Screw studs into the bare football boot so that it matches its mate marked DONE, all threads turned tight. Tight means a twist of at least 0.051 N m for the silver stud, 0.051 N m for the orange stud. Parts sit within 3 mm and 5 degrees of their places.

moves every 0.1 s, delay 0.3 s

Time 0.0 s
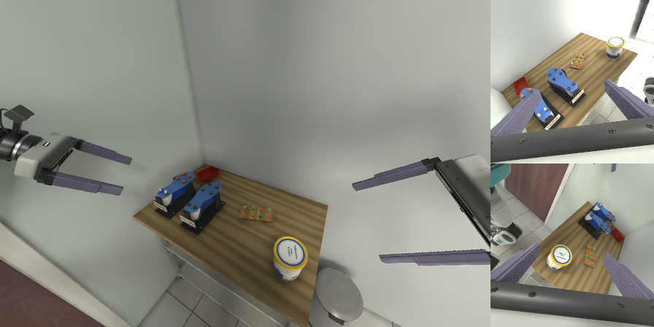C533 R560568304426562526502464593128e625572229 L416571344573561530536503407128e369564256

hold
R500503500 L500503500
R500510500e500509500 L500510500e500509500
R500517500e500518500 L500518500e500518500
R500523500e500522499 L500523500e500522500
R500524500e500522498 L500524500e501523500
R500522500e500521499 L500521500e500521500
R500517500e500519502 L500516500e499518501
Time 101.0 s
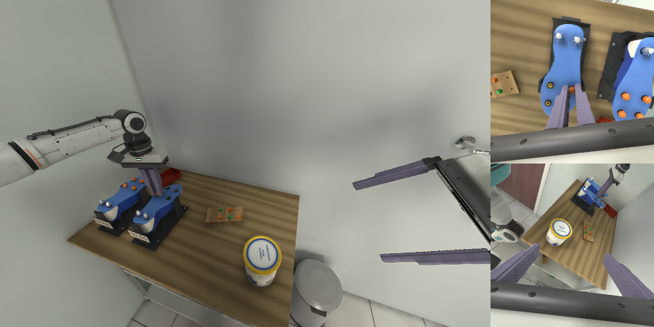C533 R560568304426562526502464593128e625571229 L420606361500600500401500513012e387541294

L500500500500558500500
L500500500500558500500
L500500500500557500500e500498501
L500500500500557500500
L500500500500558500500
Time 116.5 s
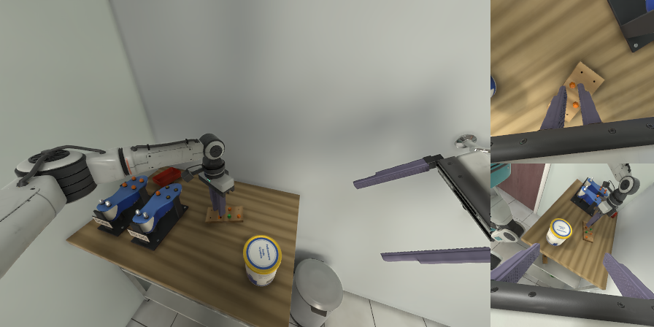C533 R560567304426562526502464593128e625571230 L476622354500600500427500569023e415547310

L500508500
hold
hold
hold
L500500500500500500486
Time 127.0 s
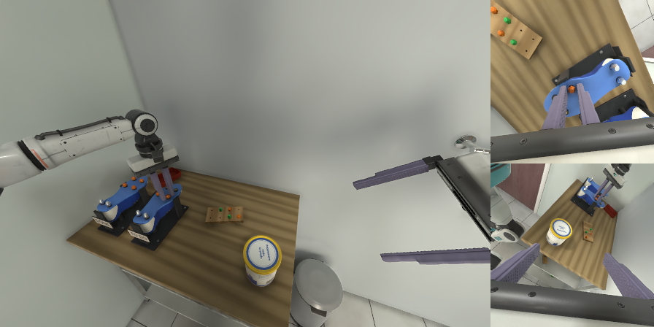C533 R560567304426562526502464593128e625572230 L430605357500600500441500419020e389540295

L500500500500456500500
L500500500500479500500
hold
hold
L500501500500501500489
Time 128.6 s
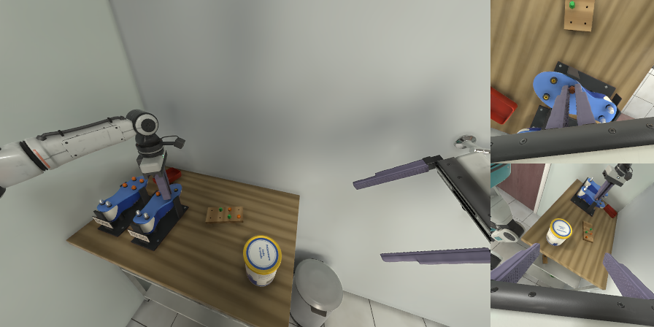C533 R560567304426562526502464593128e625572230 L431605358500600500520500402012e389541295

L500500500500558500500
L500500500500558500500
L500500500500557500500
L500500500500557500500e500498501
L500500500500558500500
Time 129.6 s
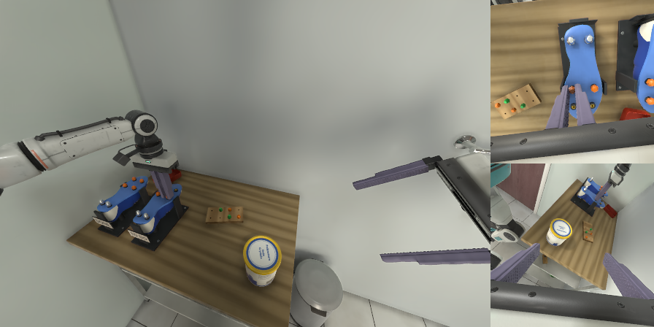C533 R560567304426562526502464593128e625572230 L431606358500600500407500536012e388541295

L500500500500558500500
L500500500500558500500e500498501
L500500500500558500500
L500500500500558500500
L500500500500557500500
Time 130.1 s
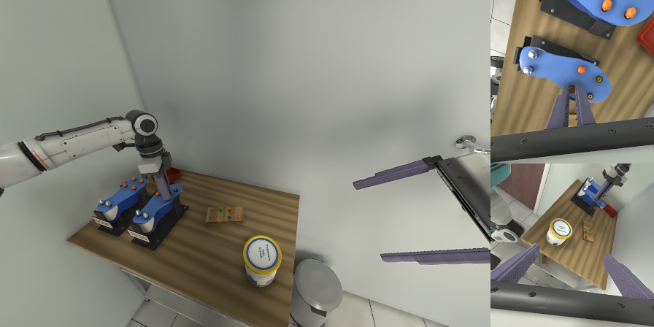C533 R560567304426562526502464593128e625572230 L431606357500600500491500600012e389541295

L500500500500557500500e500498501
L500500500500558500500
L500500500500558500500
L500500500500553500500
L500500500500533500500
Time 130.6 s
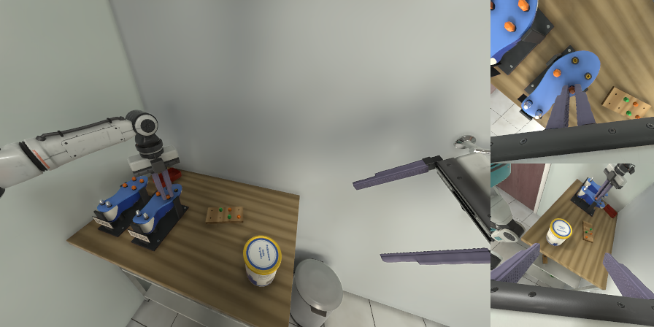C533 R560567304426562526502464593128e625572230 L431606357500600500585500552012e389540295

hold
hold
L500500500500500500500
hold
L500500500500500500510
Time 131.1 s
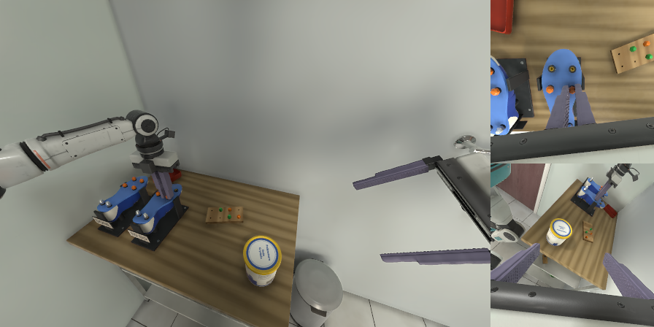C533 R560567304426562526502464593128e625572230 L431606357500600500598500481012e389541295

L500500500500500500508
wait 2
L500500500500497500500
L500500500500481500500e499497500
L500500500500462500500
L500500500500450500500
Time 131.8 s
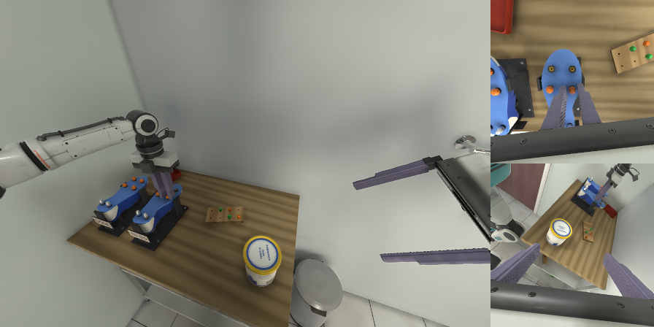C533 R560567304426562526502464593128e625572230 L431606357500600500598500481022e389541295

L500500501500445500500
L499500501500443500500e499498500
L500500500500443500500
L500500500500443501500
L500500500500442501500
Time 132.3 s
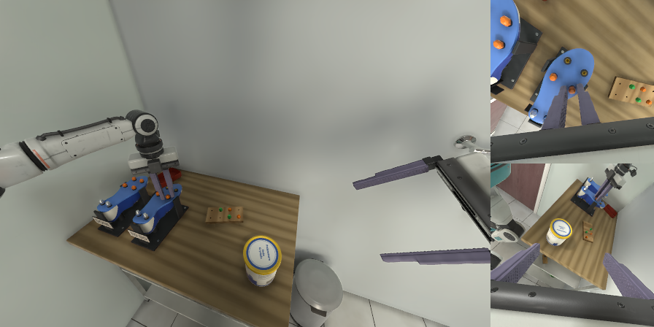C533 R560567304426562526502464593128e625572230 L431606358500600500586500551020e389541295

L500500500500442500500e499498500
L500500499500442500500
L500500500500442500500
L500500500500443500500
L500500500500443500500e499499500
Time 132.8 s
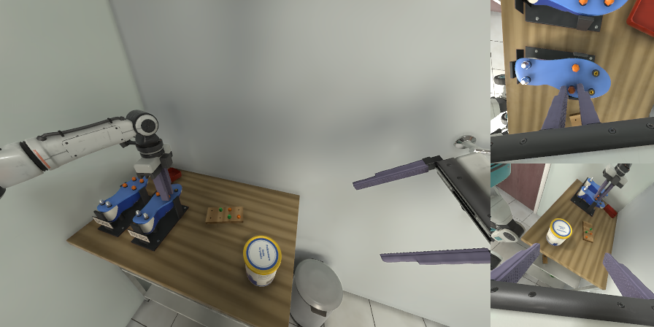C533 R560567304426562526502464593128e625572230 L431606358500600500493500600020e389540295

L500500500500442500500
L500500500500442500500
L500500500500443500500e499499500
L500500500500443500500
L500500500500442500500
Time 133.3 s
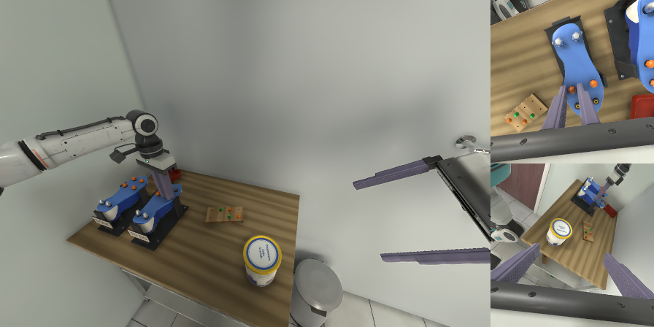C533 R560567304426562526502464593128e625572230 L431605358500600500408500538020e389540295

L500500500500442500500e499499500
L500500500500442500500
L500500500500442500500
L500500500500443500500
L500500500500443500500e499498500
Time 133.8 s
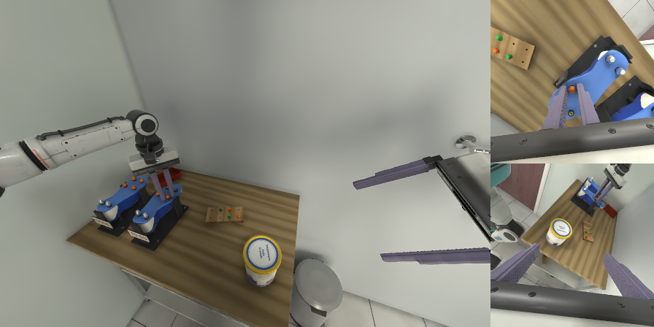C533 R560567304426562526502464593128e625572230 L431606358500600500425500434020e389540295

L500500500500446500500
L500500500501467500500
L500500500501489500500
hold
hold
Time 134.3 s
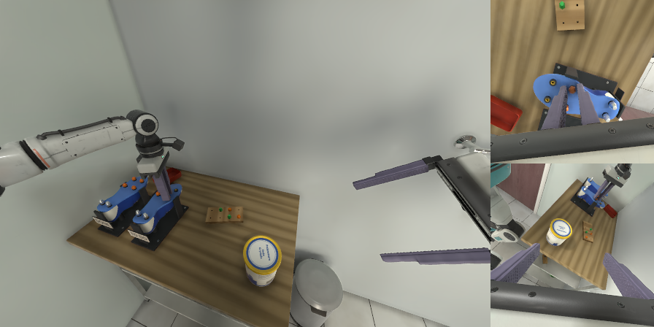C533 R560567304426562526502464593128e625572230 L431606358500600500523500403020e389540296

L500500500500501500489
hold
hold
hold
hold
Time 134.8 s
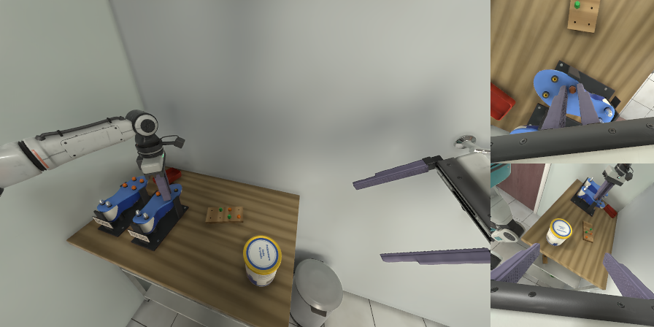C533 R560567304426562526502464593128e625572230 L431606358500600500532500405020e389540295

hold
L500500500500503500497
L500500500500519500497
L500500500500537500497
L500500500500549500497e500499501
L500500500500555500497
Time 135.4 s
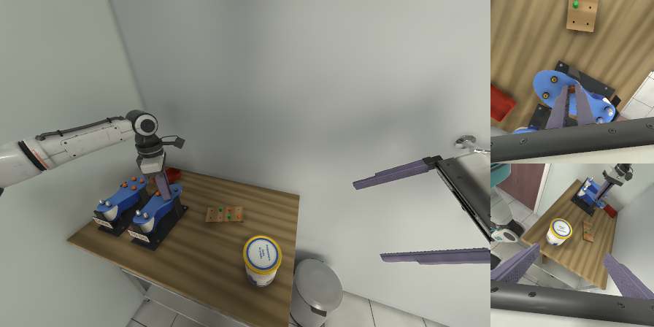C533 R560567304426562526502464593128e625572230 L431606358500600500526500404012e389540295

L500500500500557500505
L500500500500558500500e500499501
L500500500500558500500
L500500500500557501500
L500500500500557501500e501499502
